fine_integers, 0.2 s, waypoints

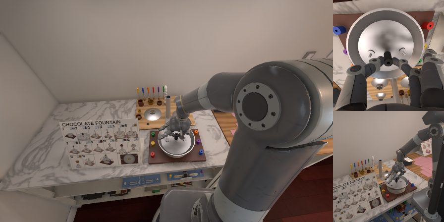R 457 117 137, 9 9 -99, -1 100 9, 15, tips 0 -21 175, 30 103 173, 0 17 177, -30 103 173. Base. Camera 21 160 782, 70 3 -71, 4 -100 0
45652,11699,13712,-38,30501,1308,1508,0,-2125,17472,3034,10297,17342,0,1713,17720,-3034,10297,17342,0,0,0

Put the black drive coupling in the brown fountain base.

45554,11704,13052,78,30502,1308,29,0,733,16025,3034,10873,16953,0,-2700,15069,-3034,10873,16953,-31,0,-1
